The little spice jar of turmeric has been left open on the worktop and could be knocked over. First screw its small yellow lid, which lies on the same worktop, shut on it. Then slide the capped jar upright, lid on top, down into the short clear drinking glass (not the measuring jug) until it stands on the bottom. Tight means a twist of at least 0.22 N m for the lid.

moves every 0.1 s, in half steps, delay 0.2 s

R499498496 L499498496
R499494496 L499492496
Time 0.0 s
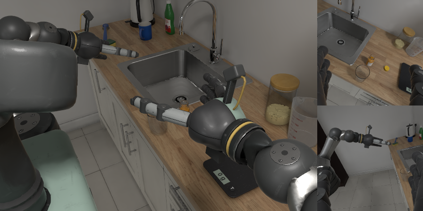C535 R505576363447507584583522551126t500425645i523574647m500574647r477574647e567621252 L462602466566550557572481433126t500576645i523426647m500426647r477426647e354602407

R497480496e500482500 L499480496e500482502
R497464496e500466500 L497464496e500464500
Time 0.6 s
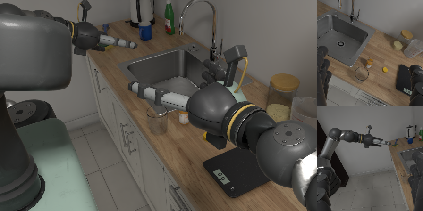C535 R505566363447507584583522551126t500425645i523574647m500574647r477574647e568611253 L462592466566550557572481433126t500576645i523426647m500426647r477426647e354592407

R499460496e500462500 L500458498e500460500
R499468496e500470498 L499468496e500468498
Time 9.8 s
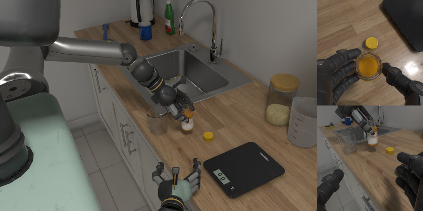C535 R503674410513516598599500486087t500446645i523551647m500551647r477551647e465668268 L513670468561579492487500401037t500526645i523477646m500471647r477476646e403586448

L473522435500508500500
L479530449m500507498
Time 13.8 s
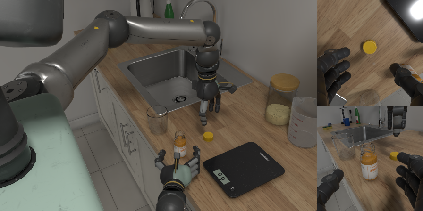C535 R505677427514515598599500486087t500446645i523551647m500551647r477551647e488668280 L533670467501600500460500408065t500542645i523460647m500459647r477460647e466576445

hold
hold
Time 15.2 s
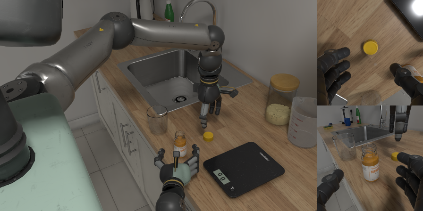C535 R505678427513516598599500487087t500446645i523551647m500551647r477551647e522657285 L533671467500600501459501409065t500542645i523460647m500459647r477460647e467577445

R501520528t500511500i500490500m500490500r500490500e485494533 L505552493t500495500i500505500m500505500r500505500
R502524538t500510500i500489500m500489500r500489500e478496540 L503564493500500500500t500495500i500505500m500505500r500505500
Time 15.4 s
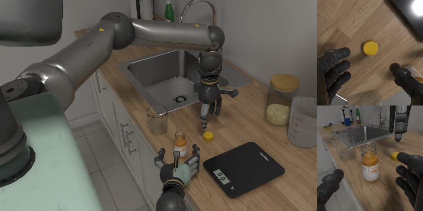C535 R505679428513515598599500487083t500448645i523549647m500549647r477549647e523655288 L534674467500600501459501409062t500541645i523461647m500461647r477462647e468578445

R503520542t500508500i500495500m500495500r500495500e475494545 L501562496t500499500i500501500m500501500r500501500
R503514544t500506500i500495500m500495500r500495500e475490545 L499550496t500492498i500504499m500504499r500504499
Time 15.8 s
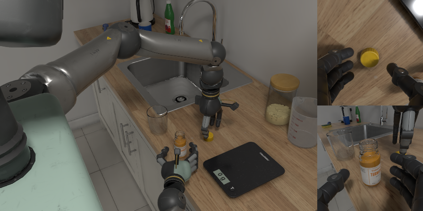C535 R506683436513515598599500487064t500457645i523539647m500539647r477539647e520654295 L535686466500600500460500409053t500537645i523466647m500465647r477466647e471584443

R501502520t500501500e484490529 L497510496t500501500i500501500m500501500r500501500
R500502514t500502500i500501500m500501500r500501500e489494522 Lt500501500
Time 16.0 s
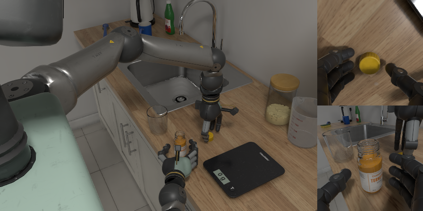C535 R506685442513515598599500487060t500459645i523537647m500537647r477537647e516652301 L535691466500600500459500409049t500533645i523467646m500467647r477468647e472587443

R501500508 Lt500501500
hold
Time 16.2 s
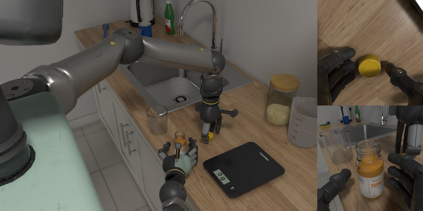C535 R506685444513515598599500487060t500459645i523537647m500537647r477537647e515652302 L535692466500600501459500409047t500533644i523468646m500468646r477468646e472587443

hold
R501498492i500499500m500499500r500499500
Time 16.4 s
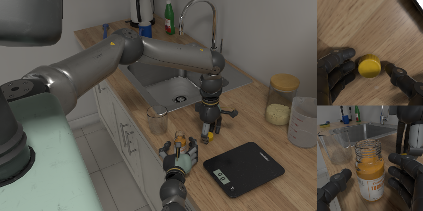C535 R507686445513516598599500487059t500460645i523537647m500537647r477537647e515652303 L535692466500600501459500409048t500534644i523468646m500468646r477468647e472587443

R502498488t500504500i500496500m500496500r500496500 L499498496500502500500t500496500i500504500m500504500r500504500
Rt500505500i500495500m500495500r500495500 Lm500507500r500505500
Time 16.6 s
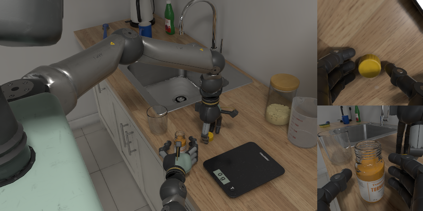C535 R507686445513516598599500487059t500461645i523537647m500537647r477537647e515652303 L535692466500600501459500409048t500534644i523468646m500468646r477468647e472587443

R499496494t500505500i500495500m500495500r500495500 L499498496500498500500t500496500i500504500m500505500r500505500
Rt500505500i500495500m500495500r500495500 Lt500496500i500504500m500505500r500505500
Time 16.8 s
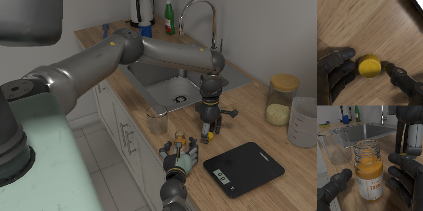C535 R507686444513516598599500487056t500462645i523536647m500536647r477536647e516652302 L535692466500600500459500409046t500533644i523469646m500469646r477470647e472587443

Rt500505500i500495500m500495500r500495500 Lt500496500i500504500m500505500r500505500
Rt500505500i500495500m500495500r500495500 Lt500496500i500504500
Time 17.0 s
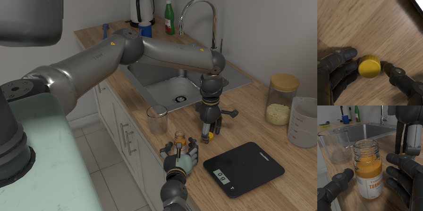C535 R507686444513516598599500487051t500464645i523534647m500534647r477534647e516652302 L535692466500600500459500409040t500531645i523471646m500472646r477472647e472587442

Rt500505500i500495500m500495500r500495500 L498494498t500496500i500504500
Rt500505500i500495500m500495500r500495500 L498480498500502500500t500493498m500503499r500503499
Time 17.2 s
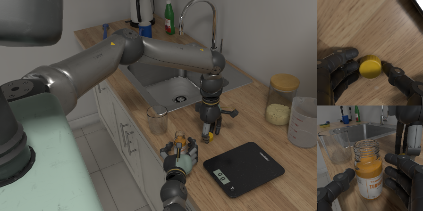C535 R507686444513516598599500487047t500466645i523531647m500531647r477531647e516652302 L535692466500600500460500408037t500529645i523473646m500474646r477475647e472587442

Rt500501500i500495500m500495500r500495500 L497462496500504500500t500486496i500506499m500508498r500506498
Rt500499500i500499500m500499500r500495500 L497442496500506500500t500482494i500507498m500511497r500508498
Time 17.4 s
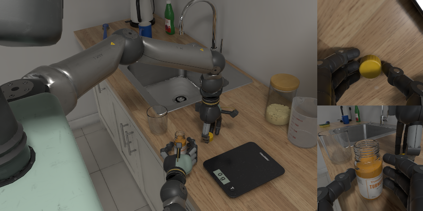C535 R507686444513516598599500487040t500469645i523528647m500528647r477528647e516652302 L535691466500600500460500409035t500528645i523476646m500475647r477477646e472587443

Rt500509498i500496499m500496499r500496499 L497426496500508500500t500486495i500505498
Rt500518495i500493498m500493498r500493498 L493408493500510500500t500487496i500504499m500515496r500506499e485450507
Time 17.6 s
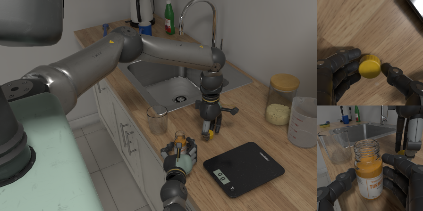C535 R507686444513516598599500487039t500470645i523527647m500527647r477526647e516652302 L535688466500600500458500409034t500526644i523478646m500474647r477479646e471585443

Rt500526492i500489497m500489497r500491497 L484396486500512500500t500490498i500501500m500512497e475444508
Rt500524492m500489497r500490497 L463402472500512502500t500492499i500500501m500511498r500505499e455438511
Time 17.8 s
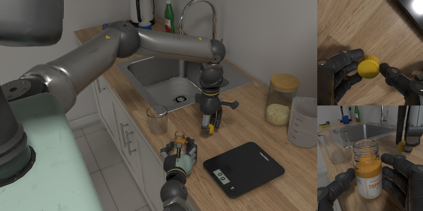C535 R507686444513516598599500487038t500469645i523526647m500526647r477525647e516652302 L535678466500600500455500411032t500523643i523482644m500473647r477480646e468578445

Ri500488497m500487497r500488497 L438426457500512502500t500493499i500498501r500503499e434450517
Rm500487496r500487496 L420456446500512502500t500495499i500498501m500509498r500502500e422468519
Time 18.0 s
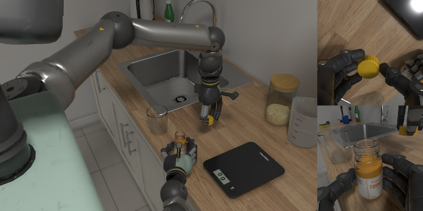C535 R507686444513516598599500487036t500472645i523526647m500526647r477526647e516652302 L532666465501600500451501413033t500524644i523483645m500473647r477481646e462571446

R500498498 L413484441500512500500t500496499i500497501r500501500e420480517
L424502445500510500500t500497499m500507498r500500501e431496513
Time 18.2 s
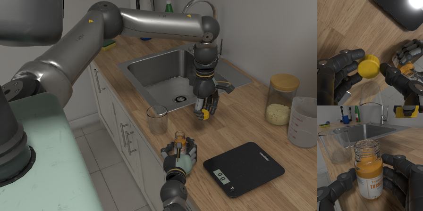C535 R507686444513516598599500487036t500472645i523526647m500526647r477525647e516652302 L525659459500600501447501415033t500524645i523482645m500473647r477481646e452567449

L440510453498508500500t500498500i500497501e453504508
L456518467498506502500t500499500m500506499r500499500e470508505
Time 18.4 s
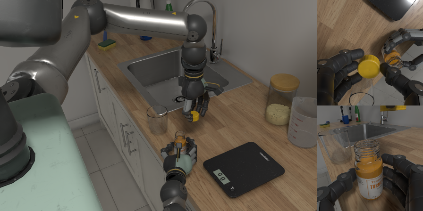C535 R507686444513516598599500487036t500472645i523526647m500525646r477525647e516652302 L516659453501600501443501418033t500525645i523481646m500473647r477480646e444566450

L472520476500506502500i500498500e481514505
L484520486e492514503
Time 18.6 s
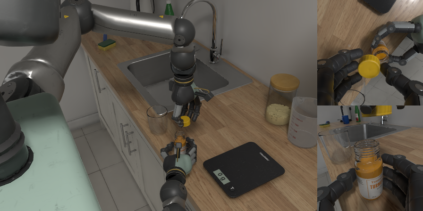C535 R507686444513516598599500487036t500472645i523526647m500525646r477525647e516652302 L510660449501600500441501419034t500526645i523479646m500474647r477480647e440567451

L491516493498502500500t500498499m500505499e498510502
L497506496i500499500m500506499e504502499
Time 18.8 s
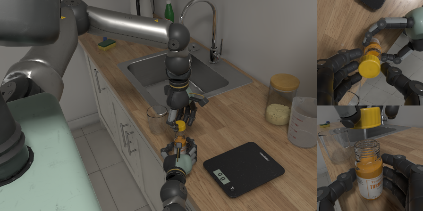C535 R507686444513516598599500487036t500472645i523526647m500525646r477525647e516652302 L507663447500600501439501421034t500526645i523478646m500474647r477480646e438569451

L499500496t500497499
L499498496t500495499i500501500m500507499r500501500
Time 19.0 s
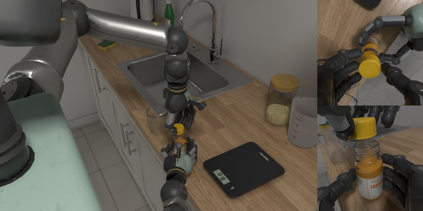C535 R507686444513516598599500487036t500472645i523526647m500525646r477525647e516652302 L507665447500600500439500421034t500527645i523478646m500474647r477479646e438569451

Lt500494498m500507498r500502499
Lt500493498
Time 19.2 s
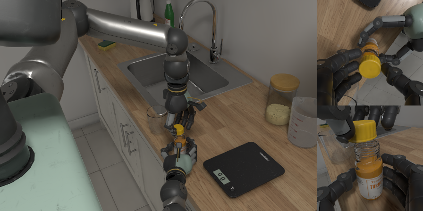C535 R507686444513516598599500487036t500472645i523526647m500525646r477525647e516652302 L507665447500600500439500421034t500527645i523478646m500475647r477479646e438569451

L501500496i500502500m500508498
L503500495t500494499i500501500r500501500
